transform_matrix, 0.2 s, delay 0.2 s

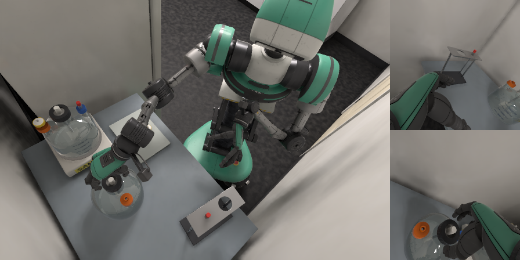R 653 -385 222, 0 -1 -100, 67 -74 0, 65, tips 14 7 124, 24 86 126, 6 86 125, -10 42 59, -22 40 53. L 410 -92 151, 53 -70 -48, -76 -64 9, 96, tips 15 12 123, 21 -106 124, 4 -106 125, -13 -107 122, -28 -104 102. Base. Camera 810 -166 893, -53 -3 -85, -27 95 13
right matrix: 0.738 0.675 -0.005 0.653 0.675 -0.738 -0.005 -0.385 -0.007 0.001 -1.000 0.222; gripper: 0.065; thumb: 0.014 0.007 0.124; index: 0.024 0.086 0.126; middle: 0.006 0.086 0.125; ring: -0.010 0.042 0.059; little: -0.022 0.040 0.053
left matrix: 0.369 -0.764 0.530 0.410 -0.320 -0.640 -0.699 -0.092 0.873 0.088 -0.480 0.151; gripper: 0.096; thumb: 0.015 0.012 0.123; index: 0.021 -0.106 0.124; middle: 0.004 -0.106 0.125; ring: -0.013 -0.107 0.122; little: -0.028 -0.104 0.102
base: 0.000 0.000 0.000

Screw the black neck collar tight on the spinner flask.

right matrix: 0.738 0.674 -0.004 0.652 0.674 -0.738 -0.005 -0.386 -0.007 0.001 -1.000 0.224; thumb: 0.015 0.006 0.124; index: 0.024 0.087 0.125; middle: 0.006 0.087 0.125; ring: -0.010 0.042 0.064; little: -0.021 0.040 0.058
left matrix: 0.368 -0.764 0.530 0.410 -0.320 -0.640 -0.699 -0.092 0.873 0.088 -0.480 0.151
